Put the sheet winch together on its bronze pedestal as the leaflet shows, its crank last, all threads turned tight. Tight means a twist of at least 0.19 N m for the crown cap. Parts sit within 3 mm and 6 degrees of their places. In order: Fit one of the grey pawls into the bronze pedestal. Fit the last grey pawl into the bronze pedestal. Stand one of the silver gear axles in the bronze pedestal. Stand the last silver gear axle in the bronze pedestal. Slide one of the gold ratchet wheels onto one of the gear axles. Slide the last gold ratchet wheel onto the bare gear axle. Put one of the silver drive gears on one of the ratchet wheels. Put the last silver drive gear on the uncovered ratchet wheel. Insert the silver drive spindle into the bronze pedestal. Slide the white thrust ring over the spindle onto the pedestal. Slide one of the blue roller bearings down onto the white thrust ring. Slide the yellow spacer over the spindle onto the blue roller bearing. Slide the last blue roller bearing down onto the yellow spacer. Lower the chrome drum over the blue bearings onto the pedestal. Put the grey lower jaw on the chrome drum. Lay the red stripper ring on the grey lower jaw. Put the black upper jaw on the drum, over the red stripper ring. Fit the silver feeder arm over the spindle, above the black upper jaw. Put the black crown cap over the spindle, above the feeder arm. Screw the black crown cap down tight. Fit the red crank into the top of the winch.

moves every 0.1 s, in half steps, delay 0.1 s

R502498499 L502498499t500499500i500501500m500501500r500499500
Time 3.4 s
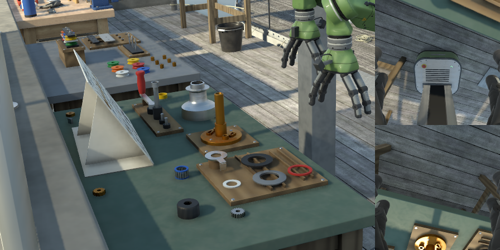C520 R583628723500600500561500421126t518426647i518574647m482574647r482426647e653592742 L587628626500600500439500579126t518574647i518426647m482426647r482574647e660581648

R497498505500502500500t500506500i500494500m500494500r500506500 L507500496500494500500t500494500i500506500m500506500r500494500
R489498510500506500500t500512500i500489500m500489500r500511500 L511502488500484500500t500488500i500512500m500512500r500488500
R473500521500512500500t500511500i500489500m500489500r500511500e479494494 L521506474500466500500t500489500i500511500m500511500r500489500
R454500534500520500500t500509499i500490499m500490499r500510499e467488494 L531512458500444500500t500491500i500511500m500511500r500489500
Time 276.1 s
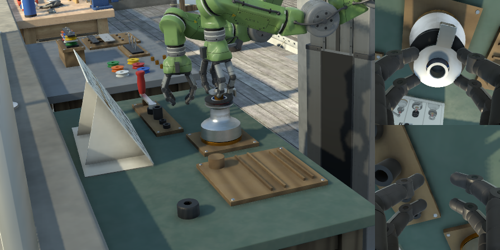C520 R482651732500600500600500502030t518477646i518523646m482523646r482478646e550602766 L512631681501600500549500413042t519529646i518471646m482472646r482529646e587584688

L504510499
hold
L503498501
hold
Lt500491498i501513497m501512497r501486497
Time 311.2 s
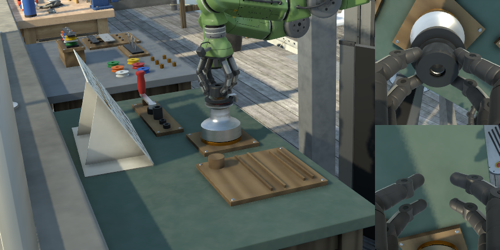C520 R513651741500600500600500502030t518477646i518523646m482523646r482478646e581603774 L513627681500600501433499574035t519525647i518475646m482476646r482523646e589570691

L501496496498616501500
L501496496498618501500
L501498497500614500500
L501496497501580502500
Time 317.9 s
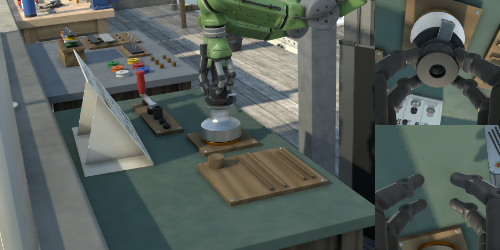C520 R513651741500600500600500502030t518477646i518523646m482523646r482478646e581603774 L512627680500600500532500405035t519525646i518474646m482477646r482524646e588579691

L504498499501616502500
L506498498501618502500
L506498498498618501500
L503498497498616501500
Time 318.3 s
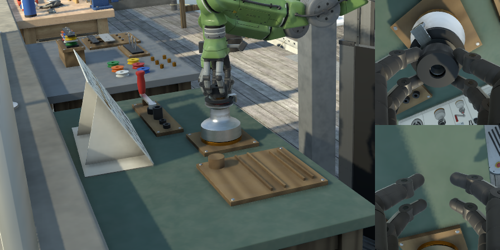C520 R513651741500600500600500502030t518477646i518523646m482523646r482478646e581603774 L512627681500600500451500413035t519525646i518474646m482477646r482524646e588577691

L505498496500616500500
L505498496500616500500
L503498497500616500500
L503498497501616502500
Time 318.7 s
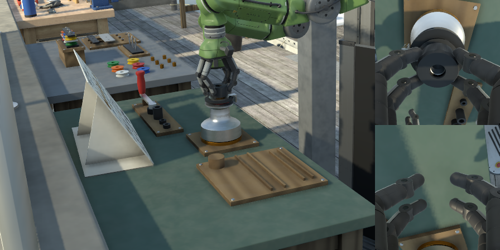C520 R513651741500600500600500502030t518477646i518523646m482523646r482478646e581603774 L512628681500600500403500478035t519525646i518474646m482477646r482524646e588575691

L503498497501618502500
L503498497500618500500
L503498497498616501500
L501498497501616502500
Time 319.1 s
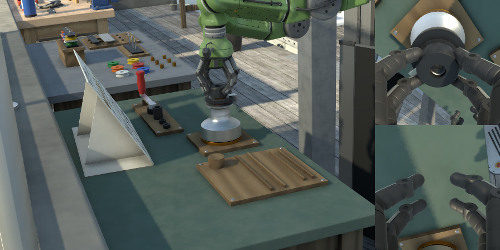C520 R513651741500600500600500502030t518477646i518523646m482523646r482478646e581603774 L513628681500600500418500558035t519525646i518475646m482477646r482524646e589572691

L501496497500616500500
L501498497500616500500
L501498497500616500500
L501496497501616502500
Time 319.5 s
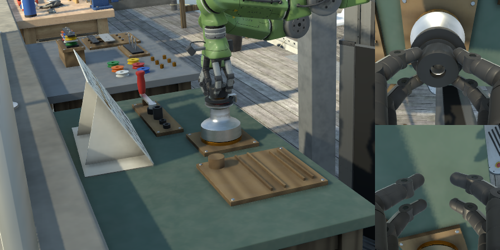C520 R513651740500600500600500502030t518477646i518523646m482523646r482478646e581603774 L513628680500600500488500599035t519525646i518475646m482477646r482524646e589569691

L501496497501600502500
L502496499498558501500
L502496499
L502496499500502500500
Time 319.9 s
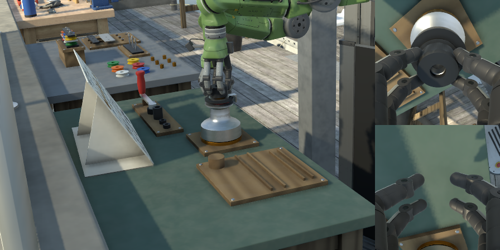C520 R513651740500600500600500502030t518477646i518523646m482523646r482478646e581603774 L513628680500600500534500594035t519525646i518475646m482477646r482524646e589567691

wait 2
Lt500492498i500512497m500511497r500488497
Lt500499500i500502500m500502500r500498500
Lt500501500i500499500m500499500r500501500
L502498499t500501500i500499500m500499500r500501500
Lt500502500i500498500m500498500r500501500
Lt500502500i500498500m500498500r500502500
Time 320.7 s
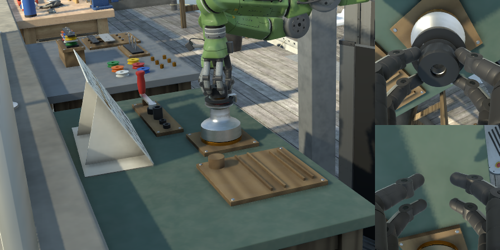C520 R513651740500600500600500502030t518477646i518523646m482523646r482478646e581603774 L512627680500600500534500594041t519529647i518472647m482474647r482528647e589567691

Lt500503499i500497499m500497499r500503499
Li500499499
Lt499500500i500499500m500499500
Lt500499500
L504498501500484500500m500498500
L504498501500444500500t500501500m500498500
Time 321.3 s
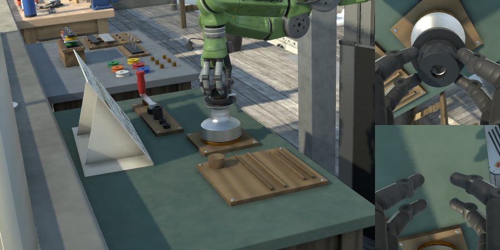C520 R513651740500600500600500502030t518477646i518523646m482523646r482478646e581603774 L512627680500600500533500595044t519530646i518470646m482472646r482530646e589567691

L504500499500410500500m500498500
L502498499500394500500
L502498499500392500500
L503498501500390500500
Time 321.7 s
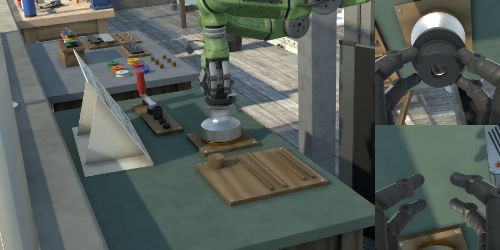C520 R513651740500600500600500502030t518477646i518523646m482523646r482478646e581603774 L512627680500600500470500595045t519530646i518470646m482471646r482530646e589570691

L504500501500392500500
L503498501500392500500
L502498499500392500500
L502498499498392501500
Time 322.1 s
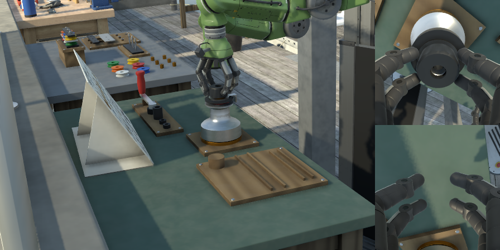C520 R513651740500600500600500502030t518477646i518523646m482523646r482478646e581603774 L512627680500600500412500547045t519530646i518470646m482470646r482530646e589573691

L504500499500392500500
L504498499500392500500
L504498499500392500500
L503498501500392500500
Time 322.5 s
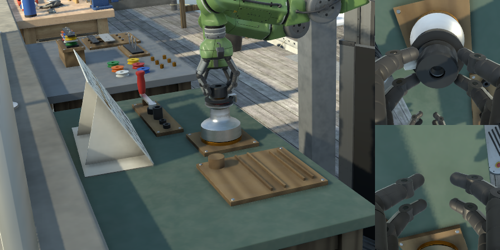C520 R513651740500600500600500502030t518477646i518523646m482523646r482478646e581603774 L512627680500600500404500471045t519531646i518470646m482470646r482530646e588576691

L503498501500392500500
L502498499500392500500
L504500499500392500500
L504498499500392500500
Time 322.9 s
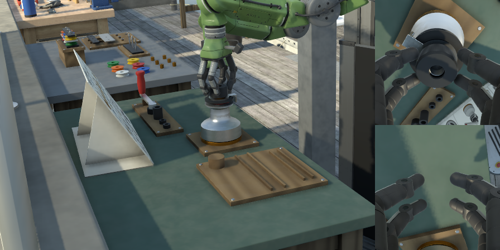C520 R513651740500600500600500502030t518477646i518523646m482523646r482478646e581603774 L512627680500600500452500412045t519531646i518470646m482470646r482530646e588578691

L504498501500392500500m500499500
L503498501500392500500
L502498499500392500500
L502498499500392500500
